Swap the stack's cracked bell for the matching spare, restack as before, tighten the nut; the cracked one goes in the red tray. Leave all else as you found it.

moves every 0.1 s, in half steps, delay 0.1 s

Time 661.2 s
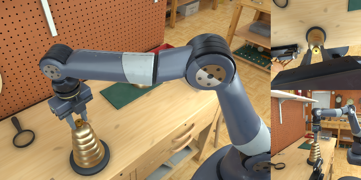C542 R451625352500600501559499580032e535559341

R502498502500564502500
R502498500498604502500
R500498500498612502500
R500498498498610502492
R500498498500608502500
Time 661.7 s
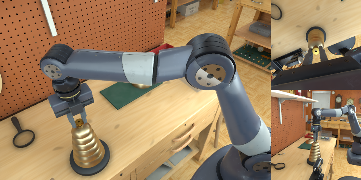C542 R451625352500600500590500543023e535559341

R500498498500610502500
R500498498498608502500
R500498498498608504500
R500498500500608504500
R500498500500610502500
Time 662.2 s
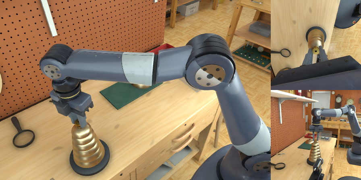C542 R451625352501600500583500445023e535559341

R500498500500608502500
R500498500500610502500
R500498500500608502500
R500498500500610504500
R500498500500610504500
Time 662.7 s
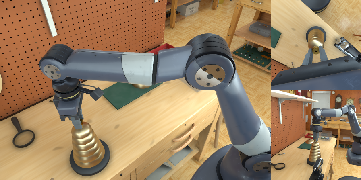C542 R451625352501600500494500400023e535559341

R500498500500610502500
R500498500498608502500
R500498500498606502500
R500498500498610502500
R500498500500608504500
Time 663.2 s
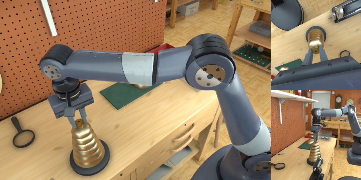C542 R451625352501600500407501464023e535559341

R500498500500612504500
R500498500500608502500
R500498500500610502500
R500498500500608504500
R500498500500608504500
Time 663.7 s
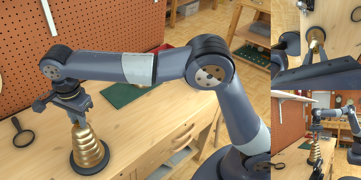C542 R451625352501600500416501555023e535559341

R500498500500608502500
R502498500500600502500
R502498500500564502500
hold
hold
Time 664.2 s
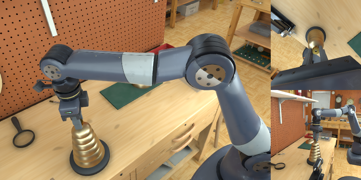C542 R451625352500600500489500599023e535559341

hold
R502498500500454500510
R502498500500408500508
R502498500500394500500
R502498500500392500500
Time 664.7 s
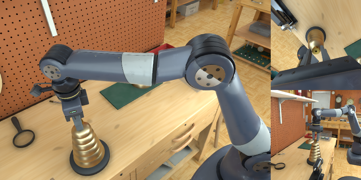C542 R451625352500600500449500586031e535559341

R502498500500388500500
R502498500502390500500
R502498500502390500500
R504498500500392500500
R504500500500392498500
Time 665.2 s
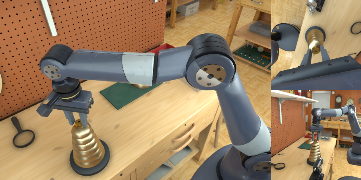C542 R451625352500600500400500509031e535559341

R502498500502390498500
R502498500502390500500
R502498500500392500500
R502498500500390498500
R502498500500390498500
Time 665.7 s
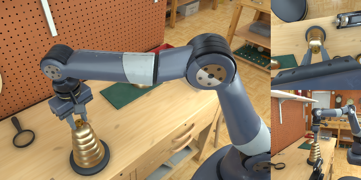C542 R451625352500600500441500419031e535559341

R504500500500392500500
R504500500502392500500
R502498500502388500500
R502498500500390500500
R502498500500390500500
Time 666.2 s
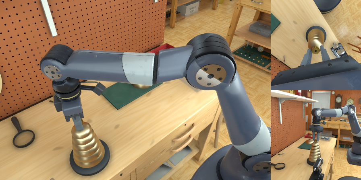C542 R451625352500600500541500409031e535559341

R502498500502392500500
R502498500502392500500
R502498500502390498500
R502498500502390498500
R502498500500390500500
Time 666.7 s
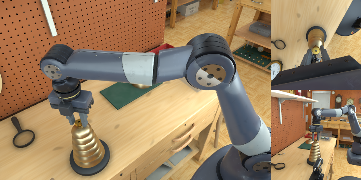C542 R451625352500600500599500489031e535559341

R504498500500390500500
R504500500502392500500
R502500500502392500500
R502498500500406500484
R502498500500482500500
